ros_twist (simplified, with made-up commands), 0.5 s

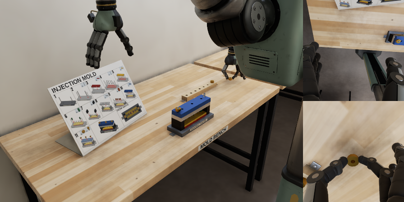R 540 -599 37, -1 1 -100, -67 -74 0, 19, tips 0 -21 144, 23 80 144, 0 17 147, -23 81 144. L 439 348 413, 0 0 -100, 0 -100 0, 126, tips 0 76 145, 23 -74 147, 0 -74 147, -23 -74 147. Base. Camera -247 810 655, 66 -60 -45, -69 -73 -4

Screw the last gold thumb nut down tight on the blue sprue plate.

right_twist: {linear: {x: -0.047, y: 0.150, z: 0.121}, angular: {x: -0.01, y: -0.01, z: 0.63}}
right_gripper: {position: 0.005}
right_thumb: {thumb_x: 0.000, thumb_y: 0.000, thumb_z: 0.000}
right_index: {index_x: 0.000, index_y: 0.000, index_z: 0.000}
right_middle: {middle_x: 0.000, middle_y: 0.000, middle_z: 0.000}
right_ring: {ring_x: 0.000, ring_y: 0.000, ring_z: 0.000}
left_twist: {linear: {x: -0.001, y: 0.000, z: 0.000}, angular: {x: 0.00, y: 0.00, z: 0.00}}
left_gripper: {position: 0.126}
left_thumb: {thumb_x: 0.000, thumb_y: 0.000, thumb_z: 0.000}
left_index: {index_x: 0.000, index_y: 0.000, index_z: 0.000}
left_middle: {middle_x: 0.000, middle_y: 0.000, middle_z: 0.000}
left_ring: {ring_x: 0.000, ring_y: 0.000, ring_z: 0.000}
cmd_vel: {linear: {x: 0.000, y: 0.000}, angular: {z: 0.000}}
